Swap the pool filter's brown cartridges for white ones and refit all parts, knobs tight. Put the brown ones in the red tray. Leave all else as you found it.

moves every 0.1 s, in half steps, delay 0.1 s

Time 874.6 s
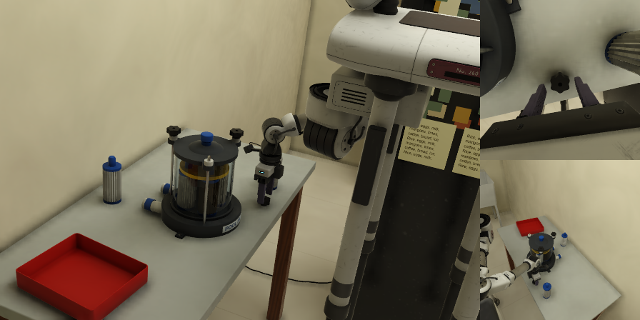C525 R540704631500600501544500590056e624607627

R499402498
R499400498
R499400498e512448472
R499400498e512454472
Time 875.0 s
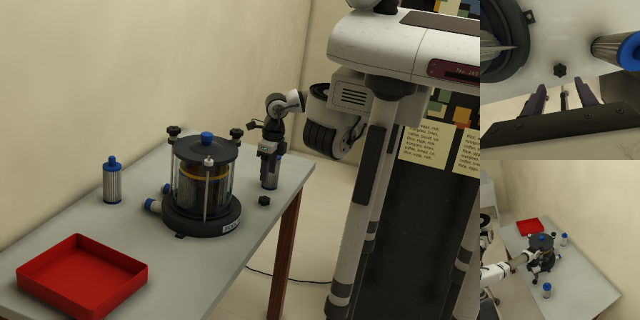C525 R540683631500600501544499590056e626594622

R499400498e510462473
R497400500499504498500e514496485
R493402497497512500500e512526499
R482404496498534501500e495504506
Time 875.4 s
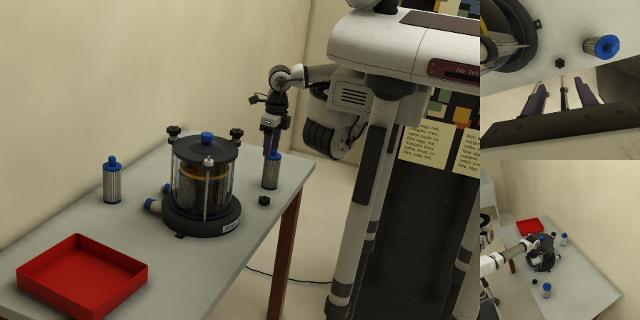C525 R540662630500600501546499589056e629592618

R471408494500558500500e475468510
R457430489500582500500e462466522
R449454487500600500500e454488538
R444478486498610501500e448502544
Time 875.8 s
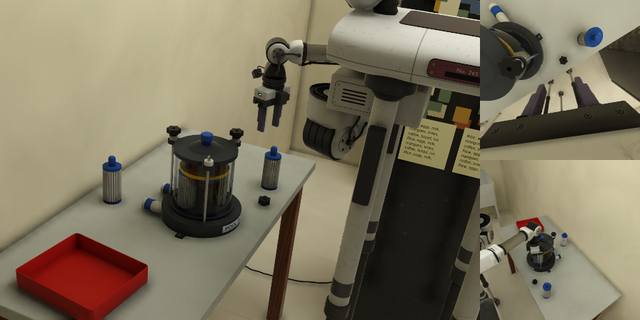C525 R533645628500600500581500559056e622587623

R444492486500612503500e448494537
R445500485501612502500e447494536
R448500486501610502500e447500536
R449500487500602503500e448498530
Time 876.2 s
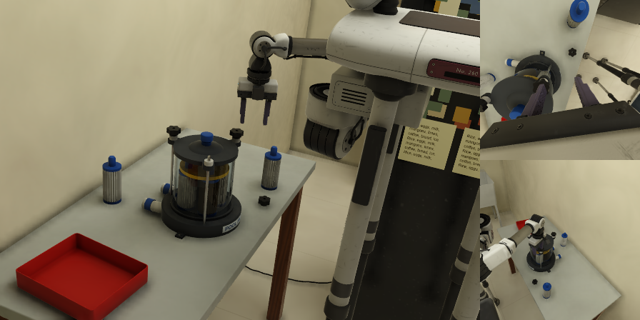C525 R522643625500600500599500483056e610586630

R455502488498592501500e453496524
R467506492500568500500e463510524
R479510495500544500500e477512516
R490508497
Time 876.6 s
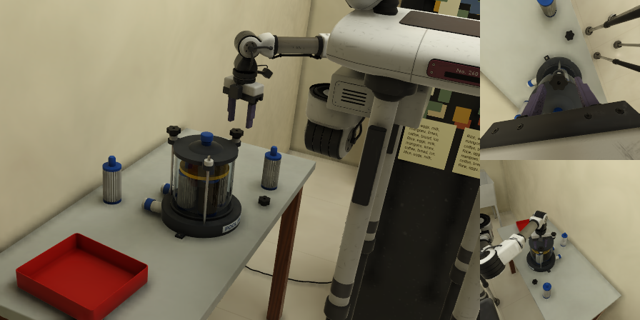C525 R514644623500600500573500432056e602587635

R497504500500506500500
R500500500
hold
hold
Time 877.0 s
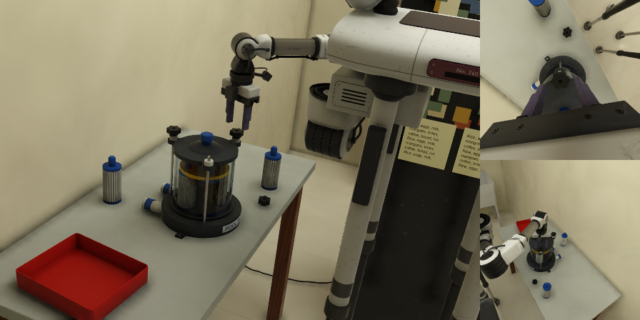C525 R513645623500600500569500428056e602587635

R502508499
R503516500
R501528502
R501536502
R500530500
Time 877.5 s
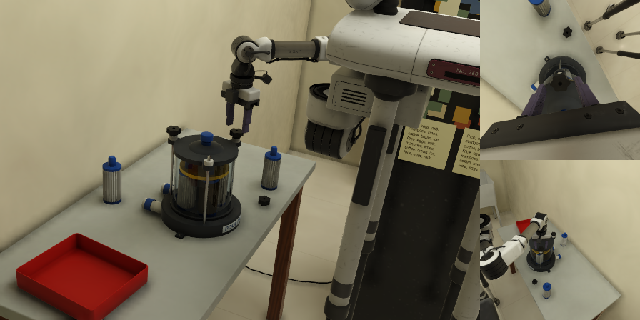C525 R513649623500600500569500428056e602589636

R500518500
R500508500
hold
hold
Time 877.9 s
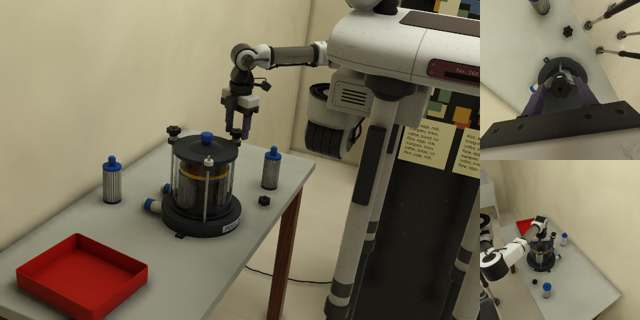C525 R513653623500600500569500428056e602590636

R500500500501500502460
R500500500501500502460
R500500500500500500460
R500500500500500500460
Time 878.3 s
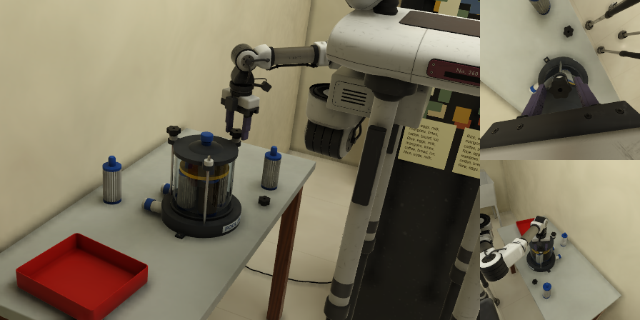C525 R513653623500600500569501428042e602590636

R500500500500500500462
hold
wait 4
R500500500500452500500
R500500500499404498500
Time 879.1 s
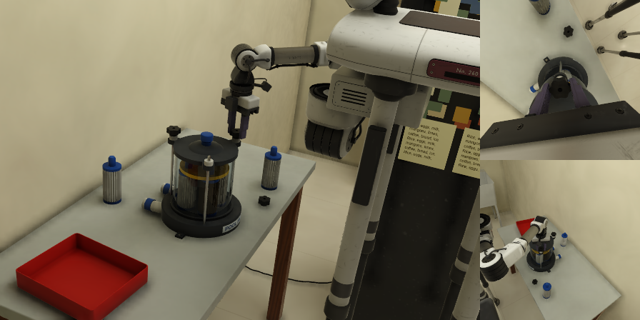C525 R513653623500600500577500437037e602591636

R500500500499380498500e494548516
R500500500500380497500
R500500500500378497500
R500500500500378497500
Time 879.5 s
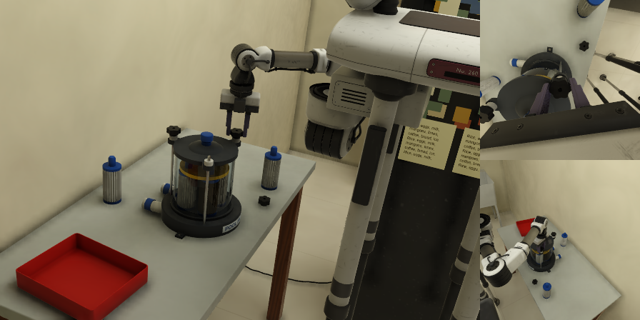C525 R513652623499600500598501518037e602600639

R500500500500378497500e491540511
R500500500500380497500
R500500500502380499500e493518505
R500500500503378498500e496494501
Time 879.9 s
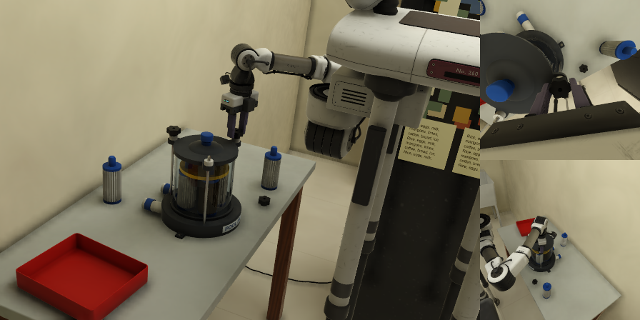C525 R513652623499600499549501587037e601607641

R500500500503378498500
R500500500503378498500e496496501
R500500500503378498500e497490500
R500500500503378498500
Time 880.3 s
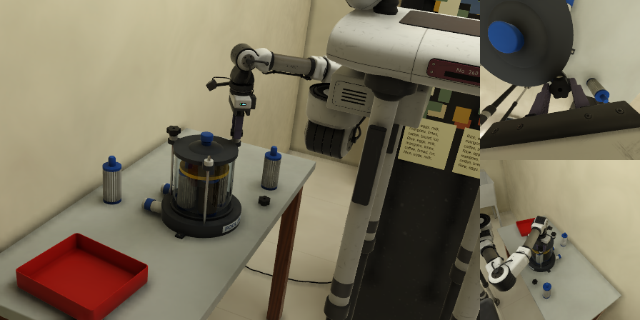C525 R513652623500600499464501593037e600607641

R500500500502378499500e502490499
R500500500503380500500e503492498
R501500502503380500500
R501500502502378499500e502496499
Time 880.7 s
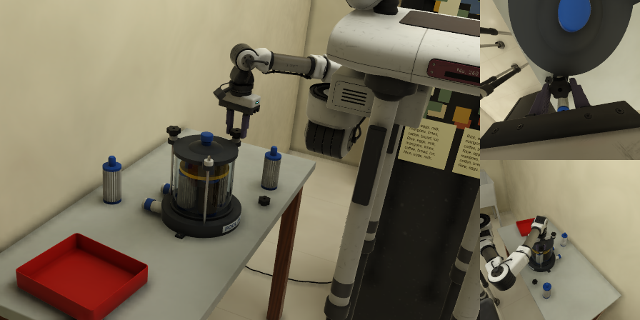C525 R513652623500600499406500533037e600608641

R501500502502378499500e503490498
R501500502502380499500
R501500502502378499500e502496499
R500500500502378499500e502490499
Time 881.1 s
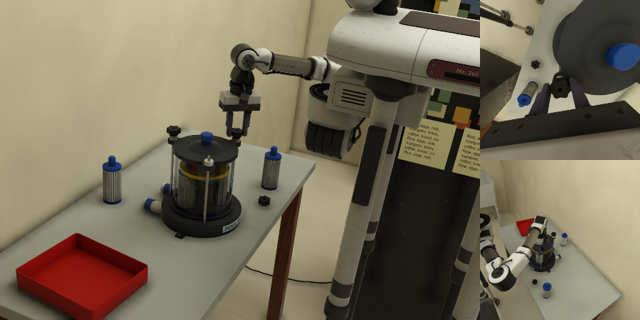C525 R513652623500600500414500448037e600607641

R500500500502378499500
R498500501502386499500
R498500501502428499500
R498500501502472499500
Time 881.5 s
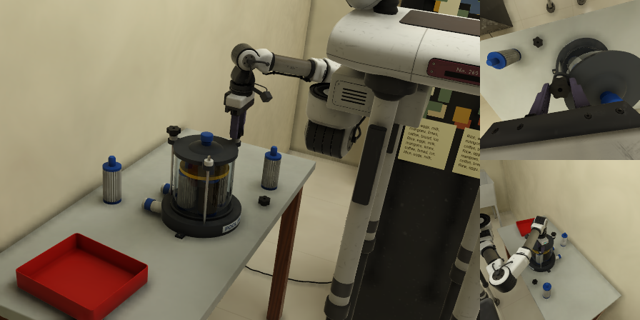C525 R513652623499600499472499404037e600611642

hold
hold
R500500500502500499510
hold
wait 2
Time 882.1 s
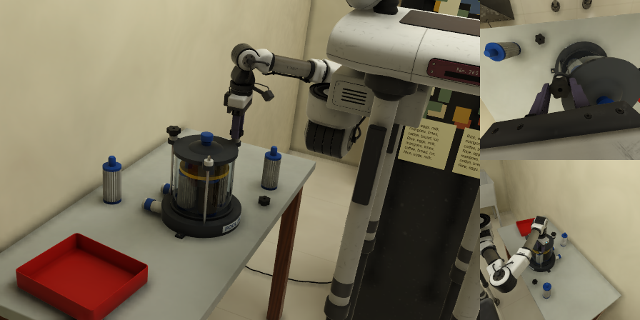C525 R513652623499600499474499403037e600611642

hold
hold
R500500500500510500500
R500500500500550500500
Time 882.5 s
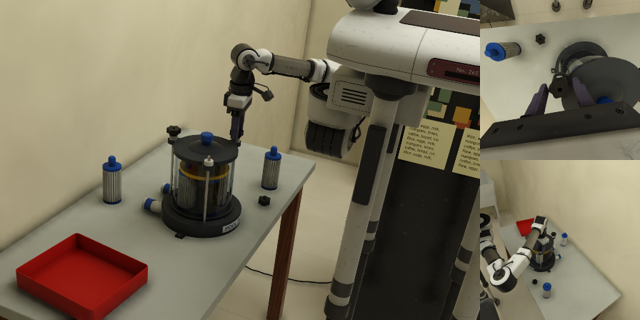C525 R513652623500600500472500404047e600610642

R500500500500592500500
R500500500501614502500
R500500500501620502500
R500500500498620501500
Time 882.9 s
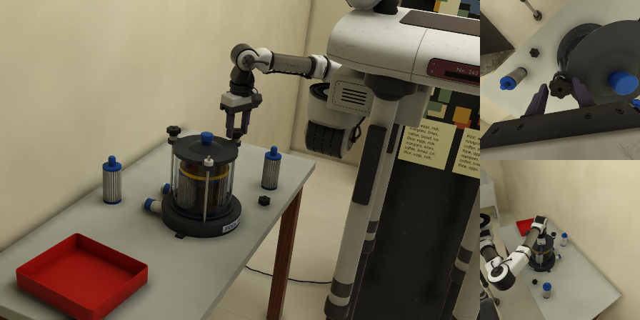C525 R513652623500600501414500448047e601604640

R500500500498620501500
R500500500500620503500e507454485
R500500500501620502500
R500500500498620501500
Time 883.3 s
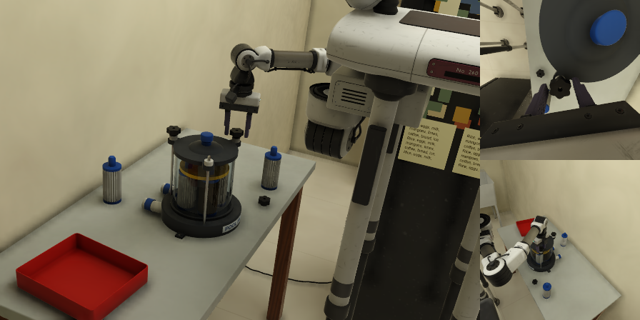C525 R513652623500600500405500532047e602595638

R500500500498620501500
R500500500500620503500
R500498500501620502500e501484494
R500500500500620500500e499492498
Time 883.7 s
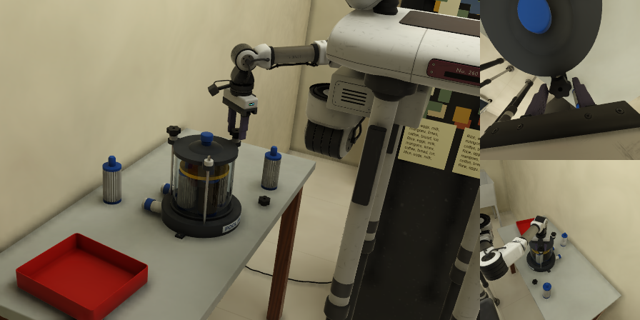C525 R513652623500600500463500593047e602588635

R500500500498620501500e500510503
R501500502500620503500e500500497
R500500500501620502500e503502500
R500500500500620500500e498498501
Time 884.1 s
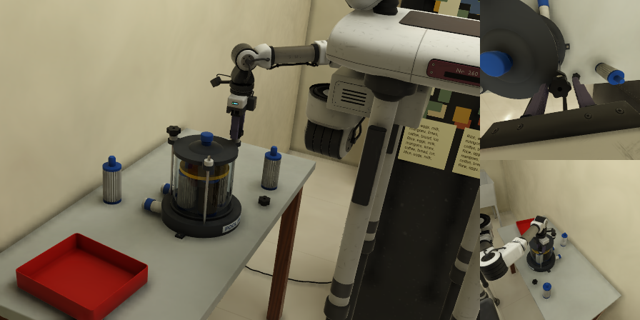C525 R513652623500600500547500588047e602588635

R500500500498618501500e499496498
R500500500498620501500e500500500
R500500500500620500500e498500501
R500500500501620502500e501506502
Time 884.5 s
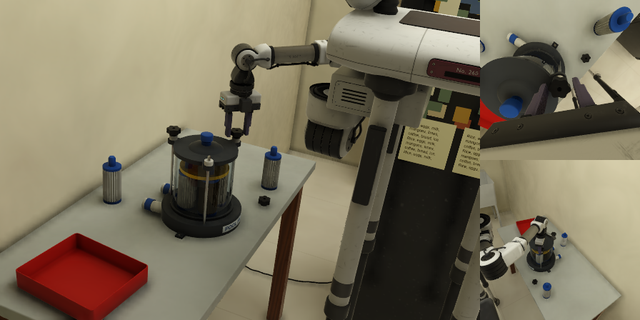C525 R513652623500600500598500522047e602588635

R500500500501620502500
R500500500498620501500e500502500
R500500500498612501460e500500500
R500500500500572500460
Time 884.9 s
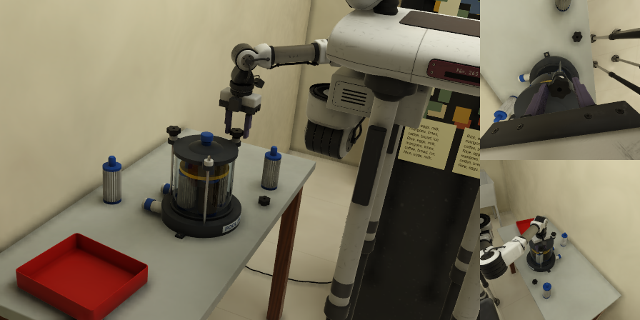C525 R513652623499600500581500441047e602588635

R500500500500528500460
R500500500500504500500
hold
R500500500500500500462
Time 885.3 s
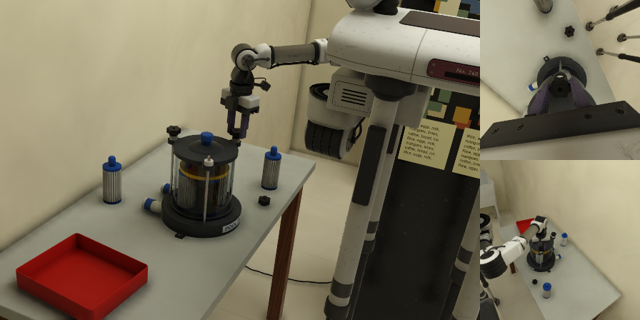C525 R513652623500600500573500432037e602586635

R500500500500492500500
R500500500500450500500
R500500500502406499500e499540516
R500500500502384499500
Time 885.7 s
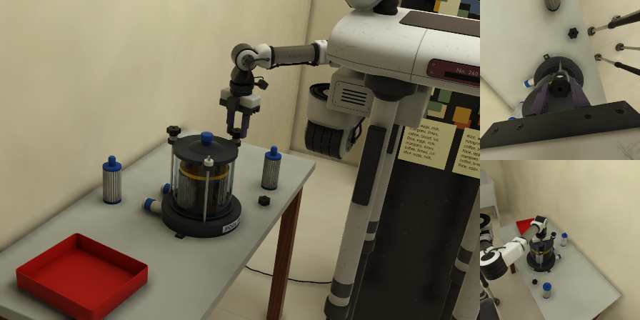C525 R513652623499600500592501460037e602590636

R500500500500380497500
R500500500500378497500
R500500500500378497500
R500500500500380497500e492544513
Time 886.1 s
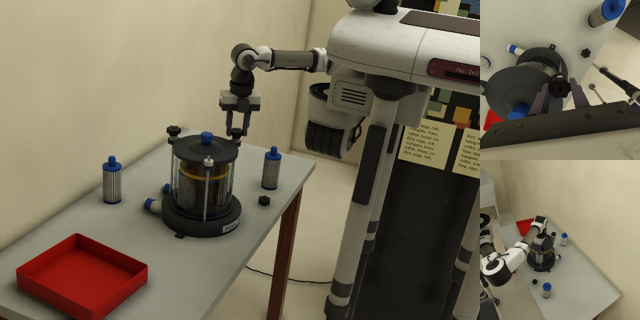C525 R513652623499600500590501544037e602599639

R502500499500380497500
R502500499500378497500
R502500499502378499500e494510502
R500500500502378499500e497494500
